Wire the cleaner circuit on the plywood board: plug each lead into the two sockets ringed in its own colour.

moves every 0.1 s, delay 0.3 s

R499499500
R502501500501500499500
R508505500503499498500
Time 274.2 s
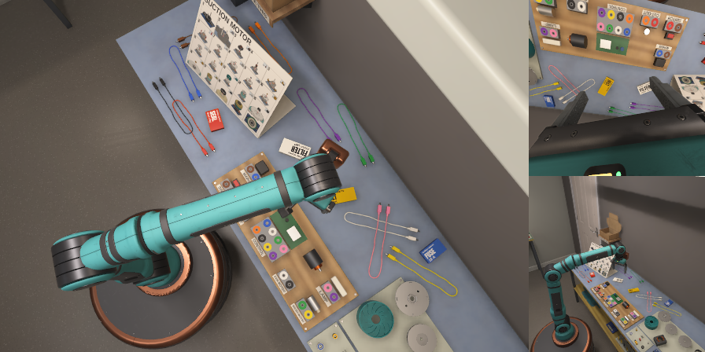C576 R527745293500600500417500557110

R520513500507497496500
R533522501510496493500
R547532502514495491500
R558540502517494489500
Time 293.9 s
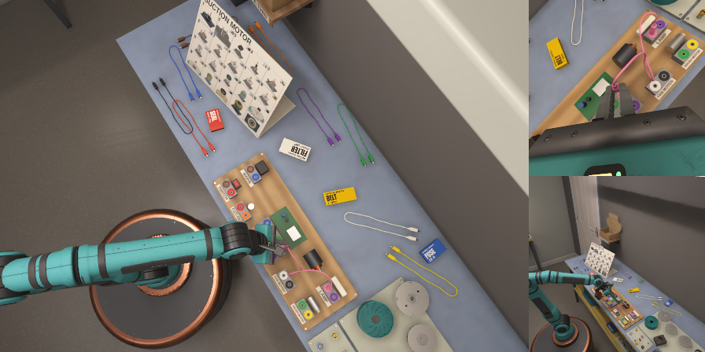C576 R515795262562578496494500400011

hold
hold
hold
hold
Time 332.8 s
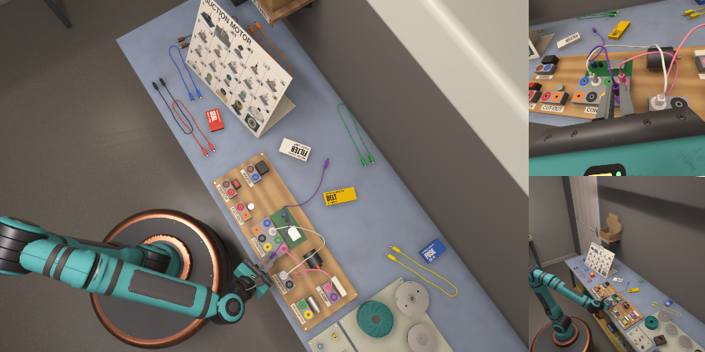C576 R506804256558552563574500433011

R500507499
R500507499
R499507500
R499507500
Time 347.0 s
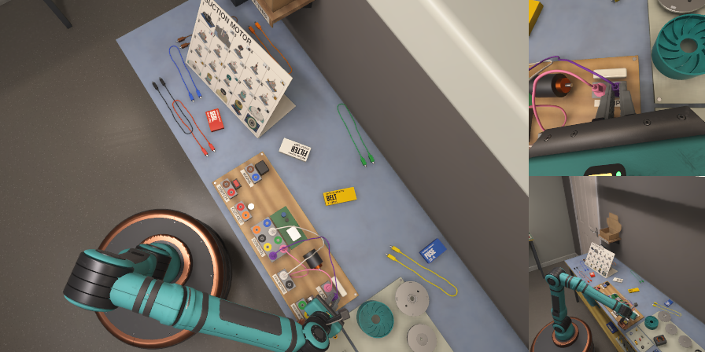C576 R555810223545580541568499426011

hold
hold
R499497500500500500513
hold
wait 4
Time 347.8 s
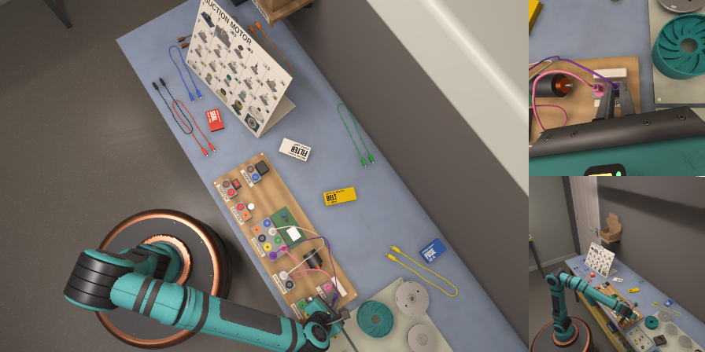C576 R555810223544580540568500427011

hold
hold
R497495499
R494489496
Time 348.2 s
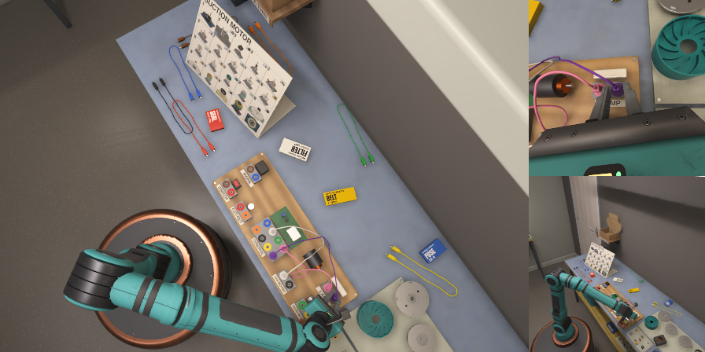C576 R555810223544580540568500427024

R490477494500499501500
R486465494499497502500
R486458500496494504500
R490456511493490507500
R497462528489486510500
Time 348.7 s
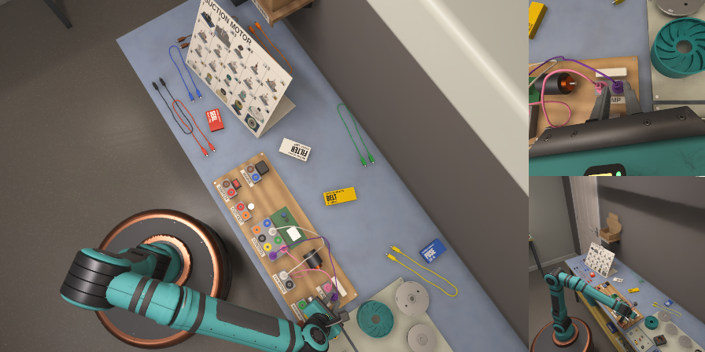C576 R553806222544580541568500427024

R506469544485481512500
R513477558481478514500
R518483565479475513500
R520490568477475512500
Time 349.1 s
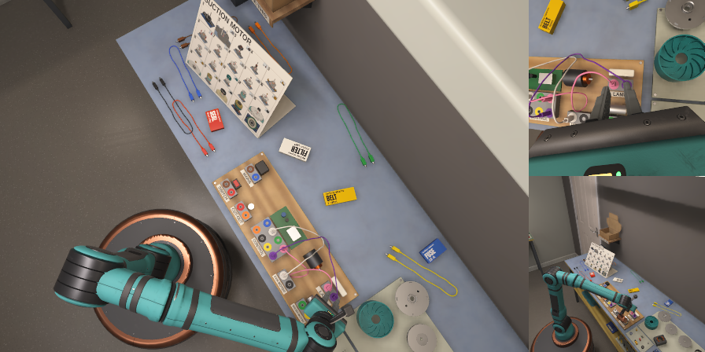C576 R550792226532587538576500435024

R522495569477475511500
R522499570477476509500
R523501570477476507500
R523503570476476505500
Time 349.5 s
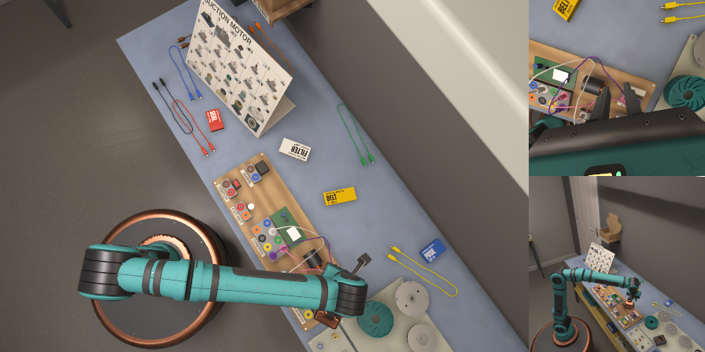C576 R557787248509598520591499459024

R524504570476476503500
R524506571475476502500
R524507571476476500500
R524508571475476498500
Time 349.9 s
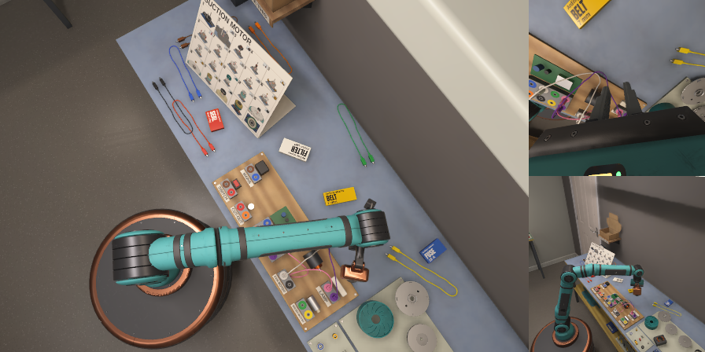C576 R565788271499600492599500487024

R525508572476476496500
R525509573476476494500
R525511573476475492500
R525512572477476490500
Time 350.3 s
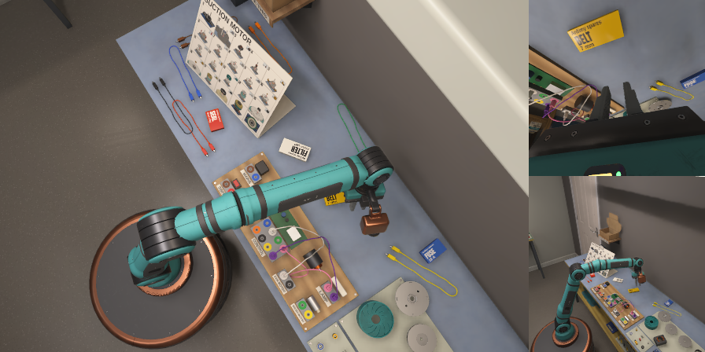C576 R573791296505593464599500515024

R524514570478476489500
R522517563481479489500
R518521552485482491500
R512522536490488493500
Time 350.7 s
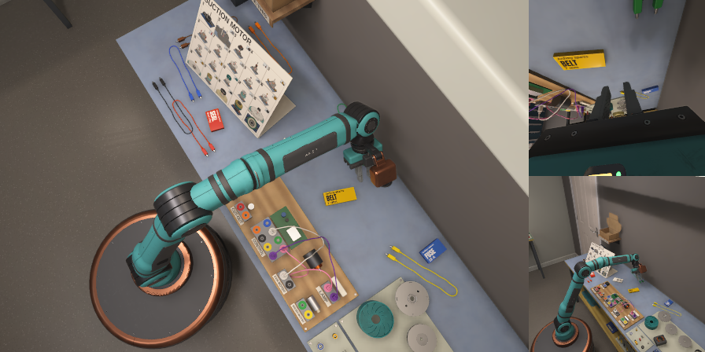C576 R582795321526578444591500542024

R507521520494493495500
R502515509
R500508503499498499500
hold
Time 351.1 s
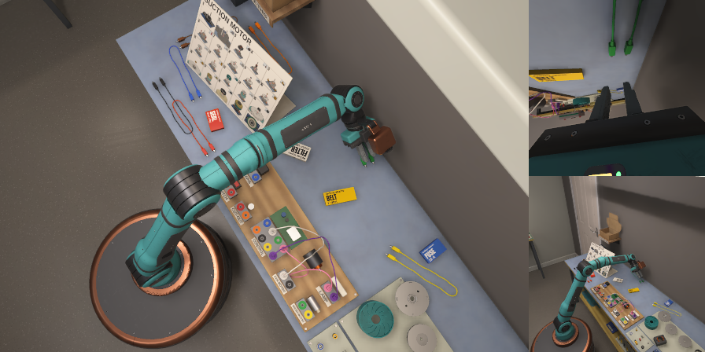C576 R588802338545565438581501559024

hold
hold
R498508498500502500500
R497517497500504500500
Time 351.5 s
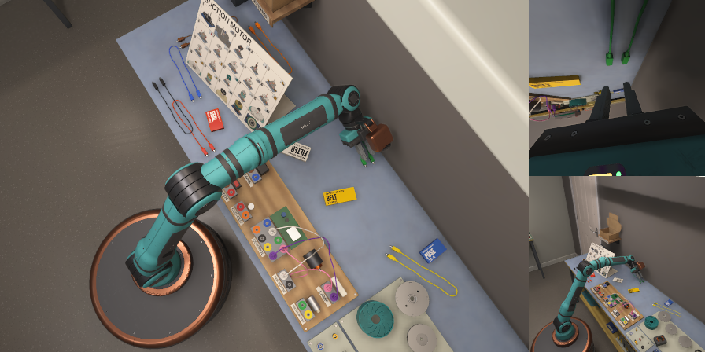C576 R588805339547563438579500561024

R496527497500506500500
R496529497500506499500
R496525498
R497520499
R498513499500501500500
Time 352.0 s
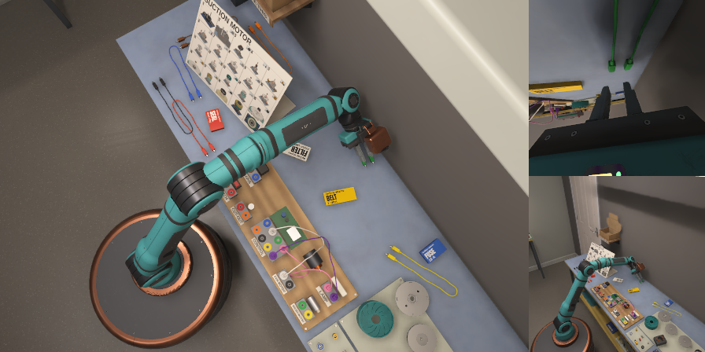C576 R588810339545563437581501558024

R499507500
hold
hold
R499499500500500500476
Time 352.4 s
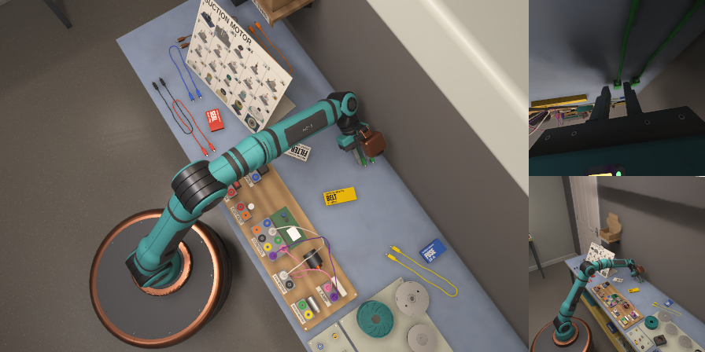C576 R587818338543563435583500555024

hold
hold
hold
hold
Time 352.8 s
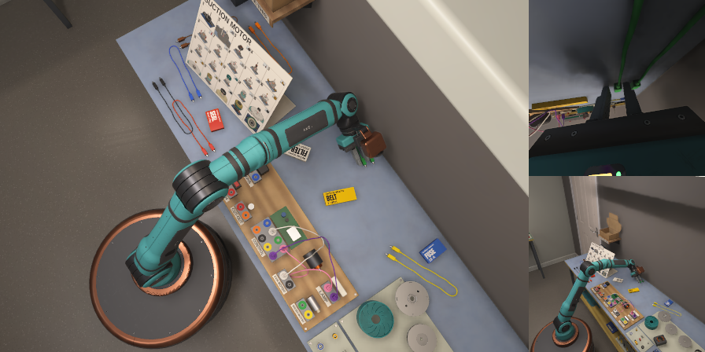C576 R587819338543562435584500555013

hold
R498491499501500500500
R496482498501500501500
R491465496503502501500
R483451493504504502500
R472439488507508504500
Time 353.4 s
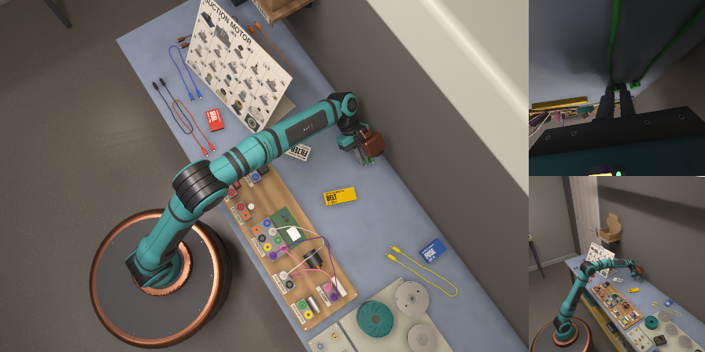C576 R587818338543563435584500555011

R463432484509511505500
R455430480511513506500
R450431479513515506500
R446434479515516507500
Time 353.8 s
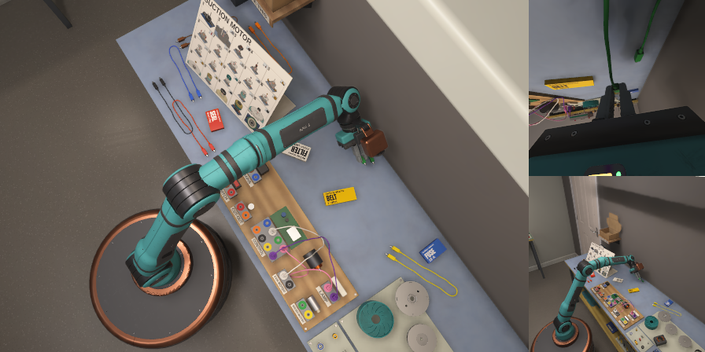C576 R581803336537567436586500550011

R443436480516518506500
R441439481518519506500
R439442483521522505500
R440448488526526504500
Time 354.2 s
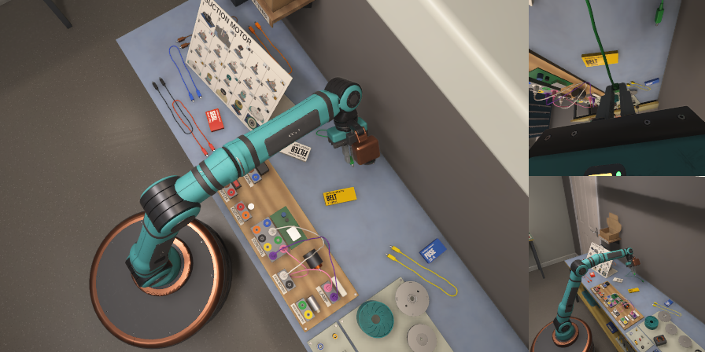C576 R565780329522579443594499535011

R443457493530530503500
R449471497534534500500
R454484497537536497500
R457494489537536493500
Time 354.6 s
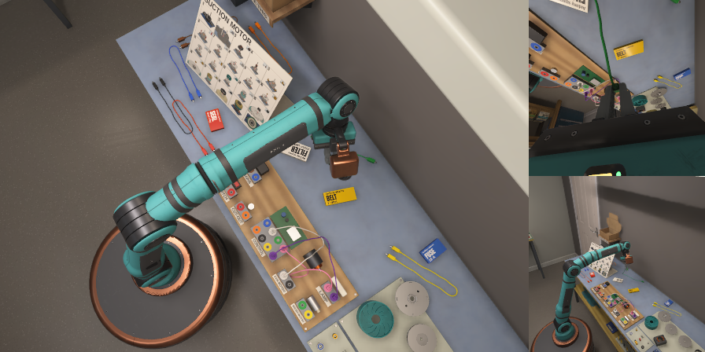C576 R546761323505592462600498509011

R459500478535535489500
R462505464531533487500
R466510452527531486500
R471517442522527486500
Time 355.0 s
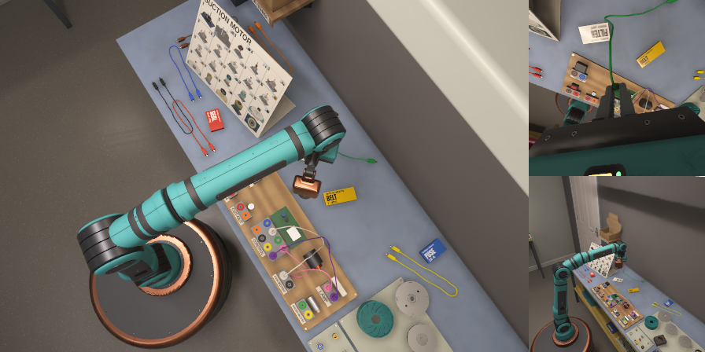C576 R530756321501600501595499469011

R474523435518524486500
R477530433514521487500
R479535433511519487500
R481544436509516488500
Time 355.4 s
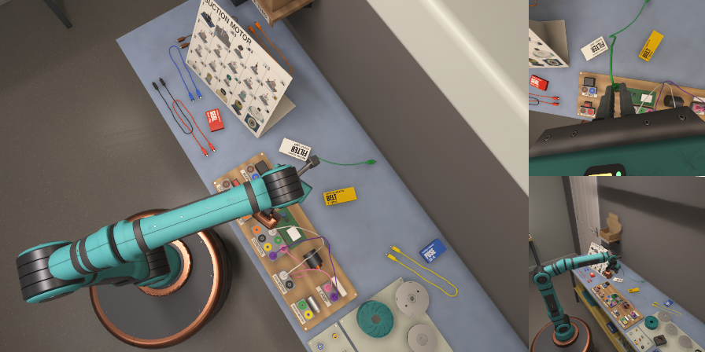C576 R520760305522593529578501438011

R483551440507514489500
R486560449505512492500
R490565460504510494500
R493563473502506496500
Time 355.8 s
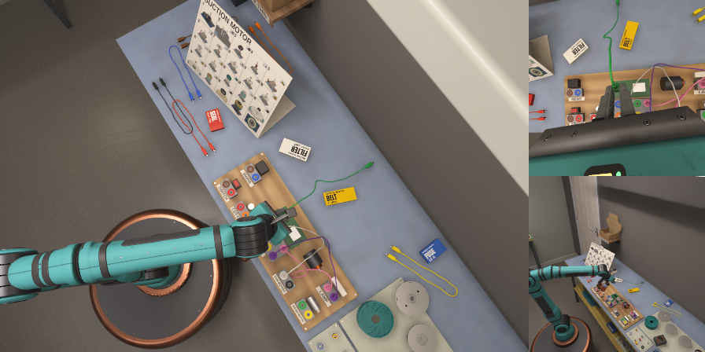C576 R513773283542584535563500423011

R496556483501504497500
R497543491
R498530496
R499516498
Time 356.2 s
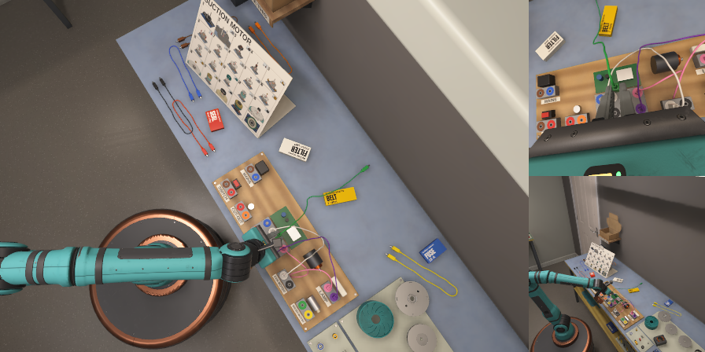C576 R510794270552578534555500416011

hold
R499501499
hold
hold
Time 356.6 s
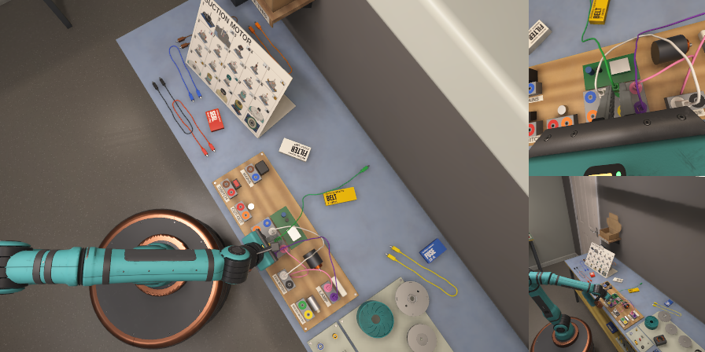C576 R510804269553578533554500416011

R500503499
R500506499
R499509499
R499507499501500499500
R499507499
R499506499
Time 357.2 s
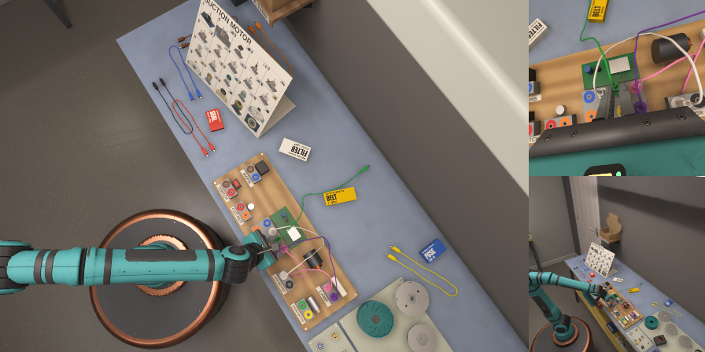C576 R510805268553578533554500416011

R500507500
R500507500
R500509500
R500511500
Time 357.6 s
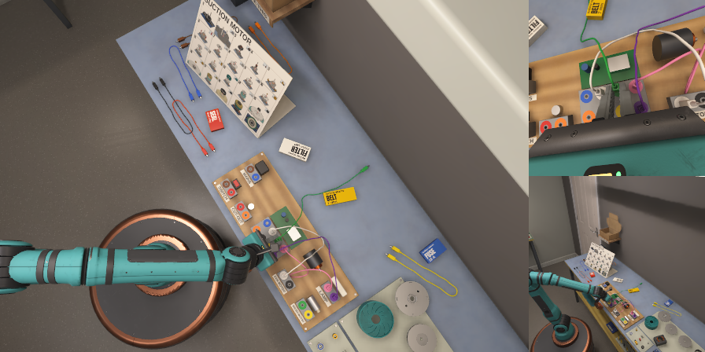C576 R510808268553577534554500416011

R500511500
R500511501
hold
hold
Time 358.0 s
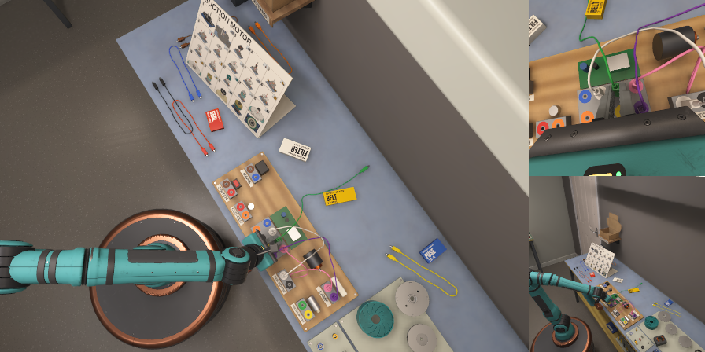C576 R510809268554577534554499416011

R500502500
R499498500500500500500
R499497500
hold
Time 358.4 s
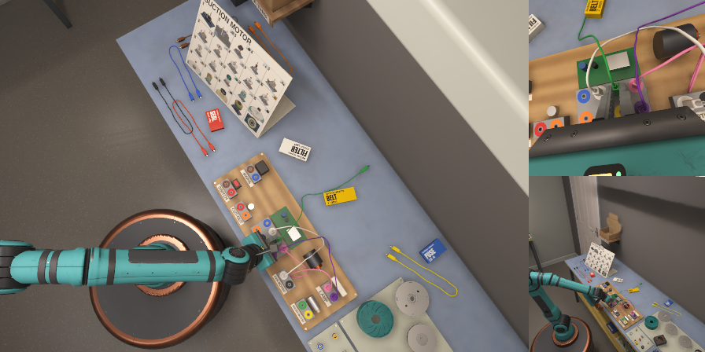C576 R510810268555576534554499416011

hold
R499499499500500500500
hold
hold
hold
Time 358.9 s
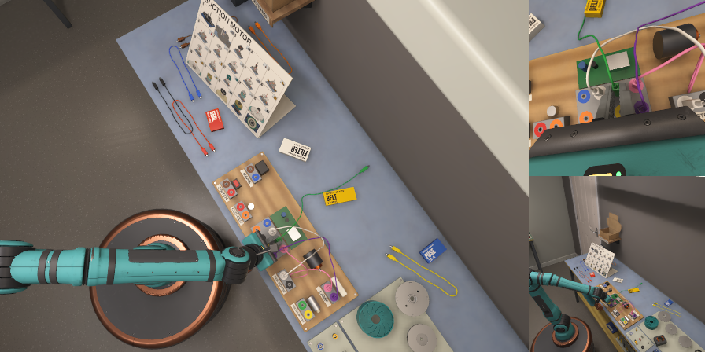C576 R510810268554577534553499416011

R499499500500500500513
hold
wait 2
R499498499
R496493498
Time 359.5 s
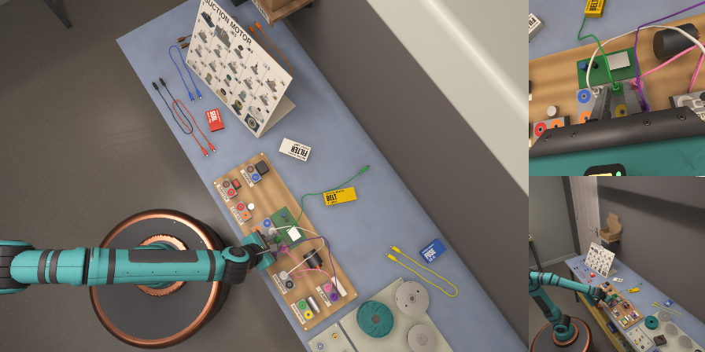C576 R510810268554577534553499416024

R493486496501499500500
R488473493500496501500
R486462492499492503500
R491457496496484506500
R499459502493476508500
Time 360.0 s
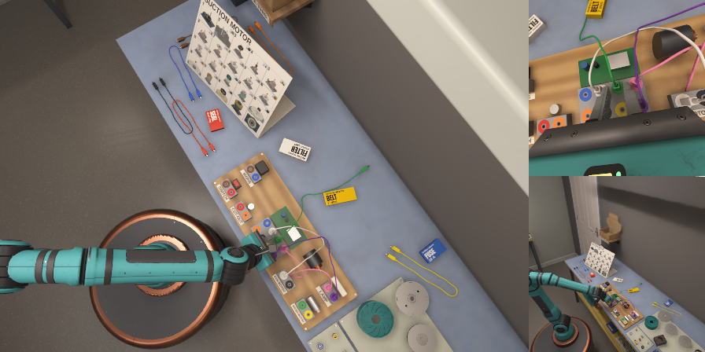C576 R508808268554577534554500416024

R513466512489467511500
R525472520486460512500
R535480526482455511500
R540486529481452510500
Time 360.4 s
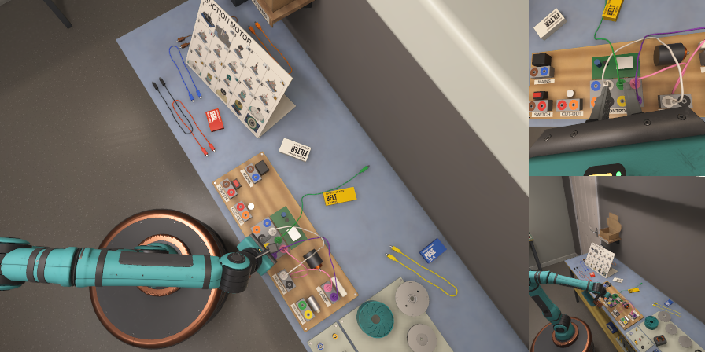C576 R506794267542582539569499428024

R543492531479451507500
R544496533479451504500
R545499534478451500500
R546501535478451497500
